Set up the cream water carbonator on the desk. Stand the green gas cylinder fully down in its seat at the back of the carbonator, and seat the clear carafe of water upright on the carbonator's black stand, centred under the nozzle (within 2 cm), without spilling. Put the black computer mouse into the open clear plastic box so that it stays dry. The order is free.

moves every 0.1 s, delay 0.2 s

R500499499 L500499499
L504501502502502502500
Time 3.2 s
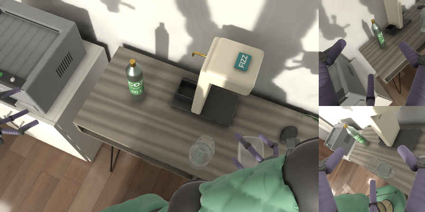C565 R560690313458541581590510542102e551585268 L410684338577524559562492422102e380600251

L510505507506505506500
L517510512510509510500
L521513515512511513500
L524515517513513515500
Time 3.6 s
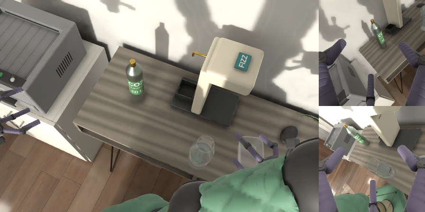C565 R560690313458542581590510542102e551585268 L411685339578524558560497420102e380600252

L524515518514513516500
L525515519514513516500
L525516518514513516500
L525516518514513516500
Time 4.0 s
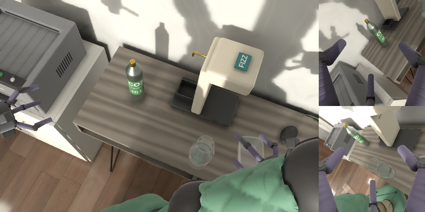C565 R560690313458542581590510542102e551585268 L418690344581529551548517414102e381604259

L524516519514513516500
L524515519515513516500
L524516519515513516500
L524516518514513516500
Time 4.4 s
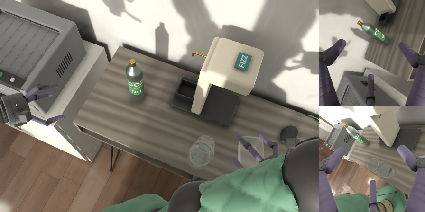C565 R560690313458542581590510542102e551585268 L426695351582536544531537412102e383606266

L524516518514513516500
L524515519514513516500
L524516519514513516500
L524516519514513516500
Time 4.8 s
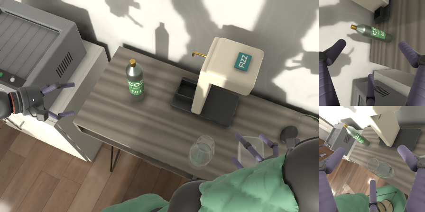C565 R560690313458542581590510542102e551585268 L434701357581544538511554416102e387609273

L524516519514513516500
L523515519515513516500
L523515519515513516500
L523515519515513516500
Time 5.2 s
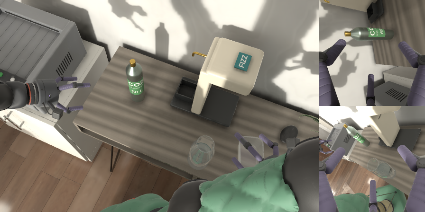C565 R560690313458542581590510542102e551585268 L441706363578552534489566425102e392612280

L524516519514513516500
L523516519514512516500
L523516519514512516500
L523515519514513515500
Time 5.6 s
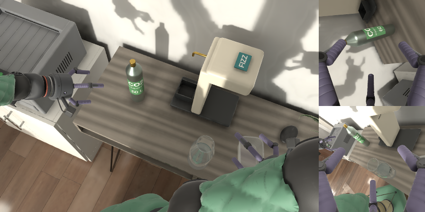C565 R560690313458542581590510542102e551585268 L448712369573560532467572439102e398614286

L523515519514513515500
L521514518513512514500
L518512514512510512500
L512508510509507509500
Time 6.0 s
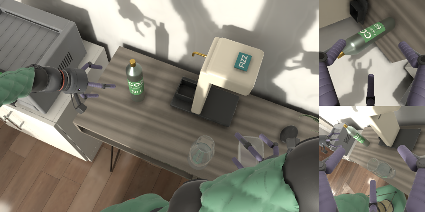C565 R560690313458542581590510542102e551585268 L456717376567567531447573456102e405617292

hold
hold
hold
hold
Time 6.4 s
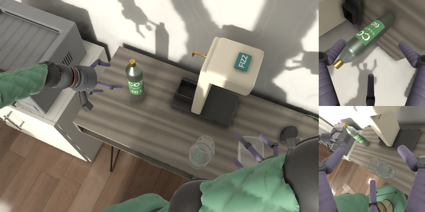C565 R560690313458542581590510542102e551585268 L460720379563570532438571467102e409619295

L500498499
hold
L500497498
L499496498
hold
L499497498
hold
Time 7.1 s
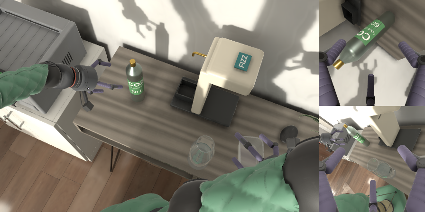C565 R560690313458542581590510542102e551585268 L460720379563571533437571468102e409619295

hold
L507503502
L515508507
L525515512
L531519515
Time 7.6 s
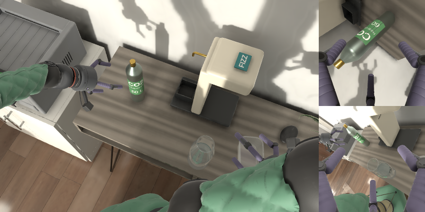C565 R560690313458542581590510542102e551585268 L460720379563571533437571468102e410619295

L534520517
L534520516
L528517513
L521512509
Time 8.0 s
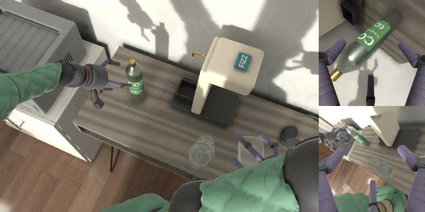C565 R560690313458542581590510542102e551585268 L469725384563571532437571468102e415624300

L512507505
L506502502
hold
L501499499500500500460
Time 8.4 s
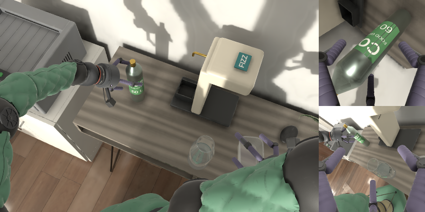C565 R560690313458542581590510542102e551585268 L476730388563571532437571467102e420630304

L500499499500500500460
L500499499500500500460
hold
hold
L499498498500500500460
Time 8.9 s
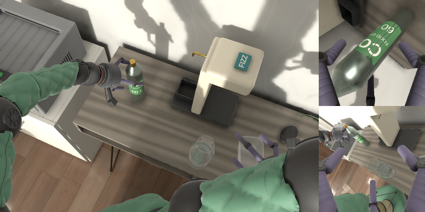C565 R560690313458542581590510542102e551585268 L477731388563571532437571468102e421630304

L499498498500500500460
L499498498500500500460
L499498498500500500490
L499498498500500500490
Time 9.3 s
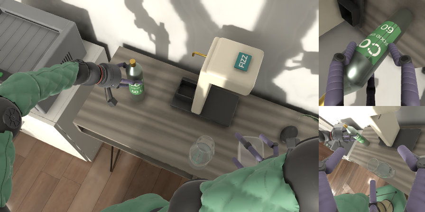C565 R560690313458542581590510542102e551585268 L477731388563571532437571467069e421630304

L499498498500500500490
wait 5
L500487499
L502474498500501500500
L512458496501503498500
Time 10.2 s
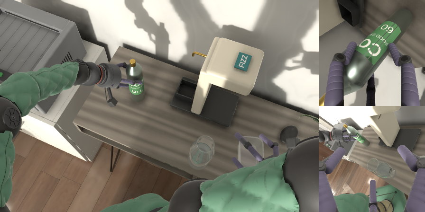C565 R560690313458542581590510542102e551585268 L477731388563571532437571467068e421630304

L525445495503505495500
L542447489505508491500
L555458485505510489500
L562471486505511488500
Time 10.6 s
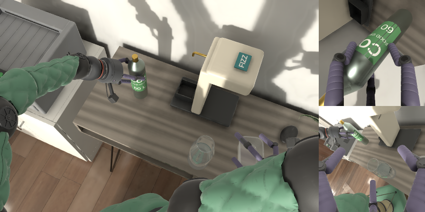C565 R560690313458542581590510542102e551585268 L481720387565570531437572470068e422624302

L563481490505510489500
L560489496504508490500
L554494502504505491500
L543498505
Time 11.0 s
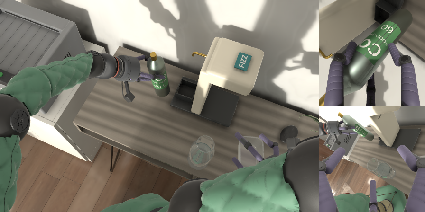C565 R560690313458542581590510542102e551585268 L500712384575560526443580480068e429622301

L532500505502501495500
L519499503
hold
L502496500
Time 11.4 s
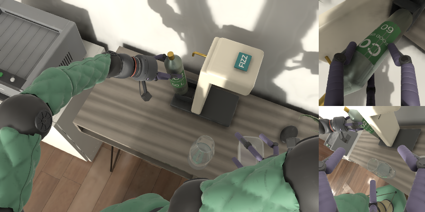C565 R560690313458542581590510542102e551585268 L514713385580555525447584484068e437627304

hold
hold
L499496499501500498500
L500496499
L505498501
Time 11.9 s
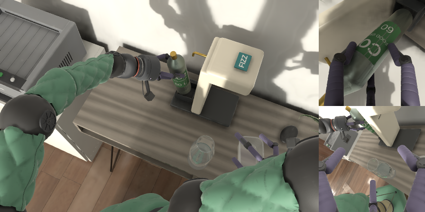C565 R560690313458542581590510542102e551585268 L516713386580554525448584484068e439629304

L510499503500500500500
L512504503
L511507503500500501500
L509511502500500503500
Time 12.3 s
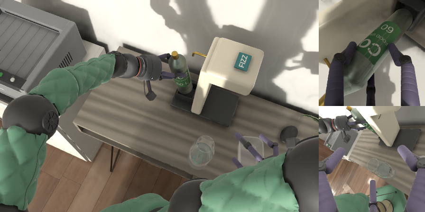C565 R560690313458542581590510542102e551585268 L518714386580554525448584484068e440630305

L508512502499499504500
L508514502498499506500
L509515501498500506500
L509513502499500506500
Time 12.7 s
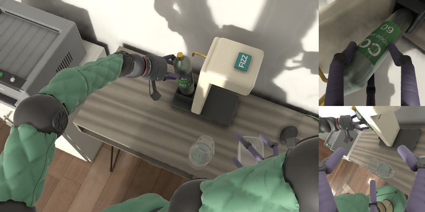C565 R560690313458542581590510542102e551585268 L521718388578558524445582483068e443632306

L509511502499500506500
L510508502498500507500
L510505502498500508500
L508501502
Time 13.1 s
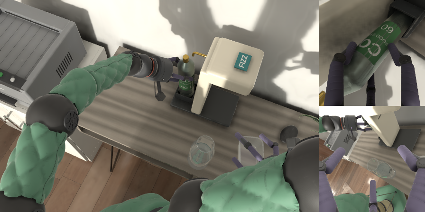C565 R560690313458542581590510542102e551585268 L524724389573564523439577481068e447635308

hold
hold
hold
hold
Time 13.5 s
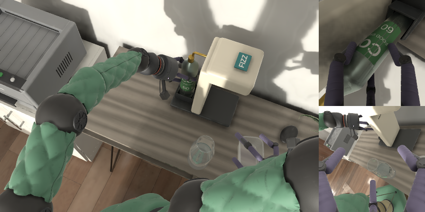C565 R560690313458542581590510542102e551585268 L527725389569569521434572479068e451637309

hold
R499503497504498495500 L500499499500500500511
R497508496507496490500 L500498499
R495513495511494485500
R494515495513493482500
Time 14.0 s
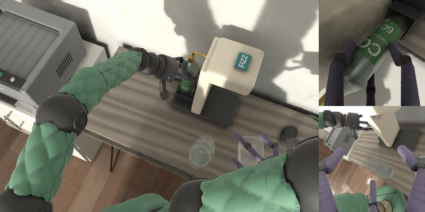C565 R560691313458541581590508543102e551585268 L527725389569570521434572479068e452637309

R494516495514492481500
R494517495514492480500 L498499497
R494518495514492480500 L491494495
R494518495514492480500 L481488492500500500503
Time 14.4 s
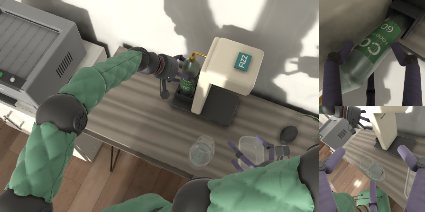C565 R558696312459537583586485549102e556589267 L527725390569569521434572479080e452637309

R494517494514492480500 L469481487
R494517494514492480500 L460475482500500500509
R494517494514492480500 L452472475
R494517494514492480500 L448468470500500500509
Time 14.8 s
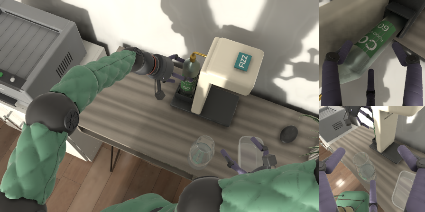C565 R557702311459533585575460552102e563595267 L521722387569569522434572479084e448633308

R494517494514492480500 L444466469499498500500
R493517494514492480500 L442464472499496499504
R493517494514492480500 L440462481498492498500
R494518495514492480500 L439460489497488496500
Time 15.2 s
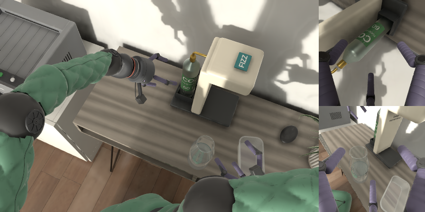C565 R555707309458529586560437550102e569603266 L505712379569569523434572478100e437620301

R494518495514492480500 L439458498495484495500
R494518495514492481500 L439458504495482494500
R494517494514492481500 L442460508495481493500
R493517494514492481500 L447463509495482493500
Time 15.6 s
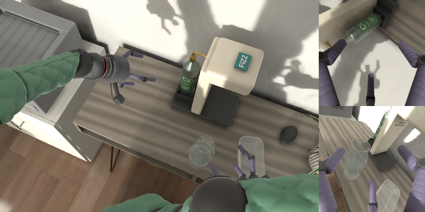C565 R553713308456524587540419543102e574611265 L487700376568567530441574468102e424609292

R493517494514492480500 L457470508496485495500
R493518495514492480500 L469477506497489496500
R494518495514492480500 L481486503
R494517495513492481500 L491493501499497499500
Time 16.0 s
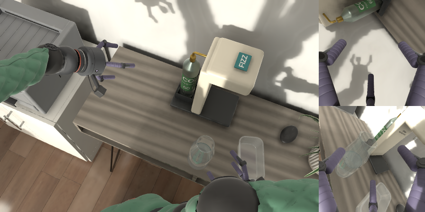C565 R552719306453520586519407532102e578619264 L471690379566564539453576454102e415603284

R494515495512493483500
R495512495510495486500
R497507496506497490500
R498503497503498495500
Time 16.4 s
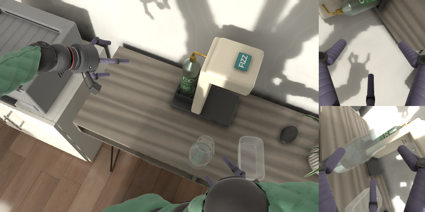C565 R550725305450518585498402519102e580627264 L468688380565564541456576452102e413602283

hold
R499499499
hold
hold
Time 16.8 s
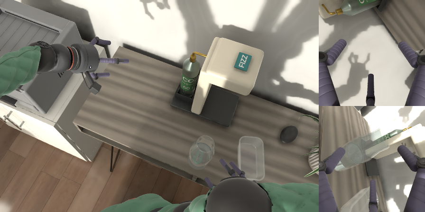C565 R549726305449517584491402515102e581629263 L468688380565564541456576452102e413602283

hold
hold
R499497498
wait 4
R494500507
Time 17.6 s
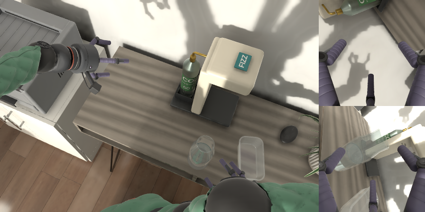C565 R549726305449517584491402515102e581629263 L468688380565564541456576452102e413602283

R488501517
R481503528
R477504535 L499498499
R475507537
R475508536
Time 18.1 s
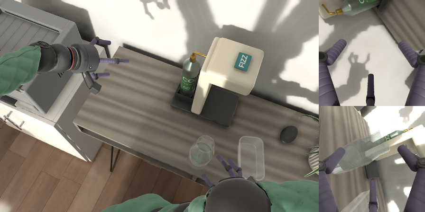C565 R547727309449517584491402515102e580629266 L468688380565564541456576452102e413602283

R480510530
R485510522
R491508513
hold
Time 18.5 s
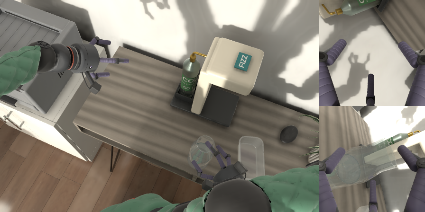C565 R539729320449517584491402515102e578632274 L468688380565564541456576452102e413602283

hold
R499499499500500499460
R499499499500500499460
R499499499500500500460
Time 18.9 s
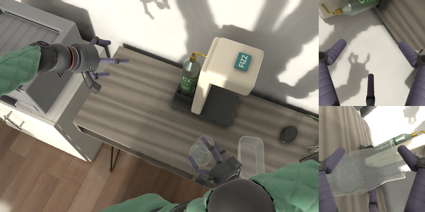C565 R537732324449517584491402515102e578634277 L468688380565564541456576452102e413602282

hold
R500498499501500500460
R500498499501500500460
R500498499500500500460
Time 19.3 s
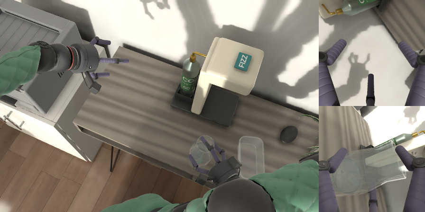C565 R537732324449518584491402515096e578634277 L468688380565564541456576452102e413602283

R500498499500500500460
hold
hold
hold
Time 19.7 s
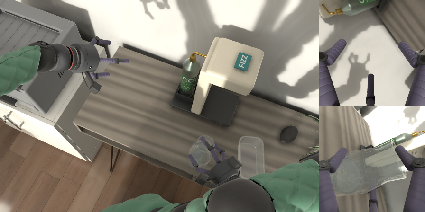C565 R537732324449518584491402515096e578635277 L468688380565564541456576452102e413602283

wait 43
R500488499
R502478502501501500500
R510471510501503500500
R519471520501505500500
R528479530501506500500
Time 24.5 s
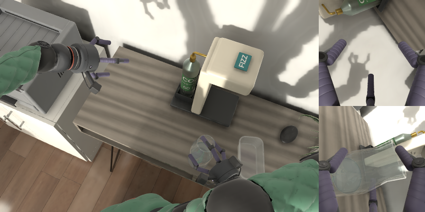C565 R537730324449518584491402515096e577632277 L468688380565564541456576452102e413602283

R535487537501507500500
R538493540500508500500
R540496542500509500500
R541496542500510500500
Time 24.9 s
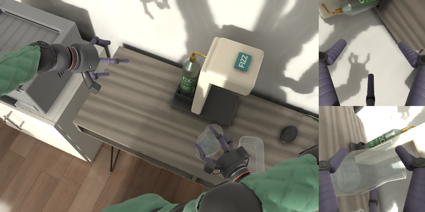C565 R545723332454517587492402515096e575626279 L468688380565564541456576452102e413602283

R541497542500510500500
R540497540500510500500
R537497538500509499500
R531497531500507499500
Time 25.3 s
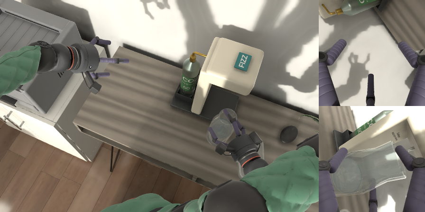C565 R557723346462517591494401516096e575625283 L468688380565564541456576452102e413601282

R523497523500506500500
R514497513
R506498505500502500500
R502497501
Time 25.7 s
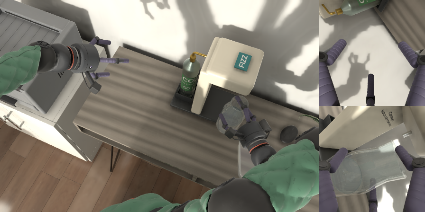C565 R567723357469517594494402516096e575626287 L468688380565564541456576452102e413601282

hold
R500497499
hold
hold
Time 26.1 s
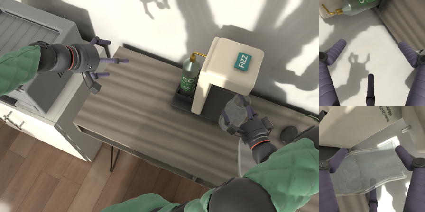C565 R569723358471518594495402517096e575626287 L468688380565564541456576452102e413601282

hold
hold
hold
hold
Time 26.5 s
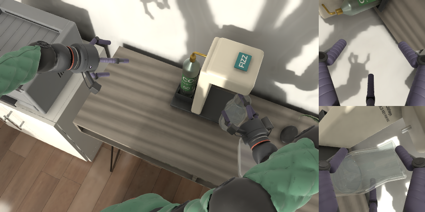C565 R569723358471518594495402517096e575626287 L468688380565564541456576452102e413601282

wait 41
R497498506
R494500515
R491501524
R490502530
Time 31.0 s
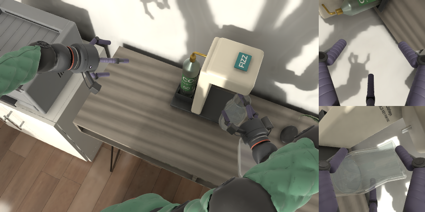C565 R569723359471518594495402517096e575626287 L468688380565564541456576452102e413601282

R489502531
R490501530
R490500528
R491500526
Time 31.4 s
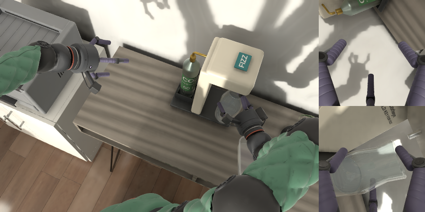C565 R566725369471517594495402516096e574629292 L468688380565564541456576452102e413601282

R492502521
R494503516500500500510
R496503509
hold
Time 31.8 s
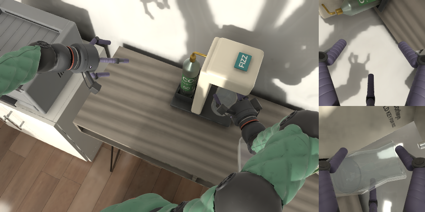C565 R563726377471517594495402516096e573630297 L468688380565564541456576452102e413601282

hold
hold
R499499499
hold
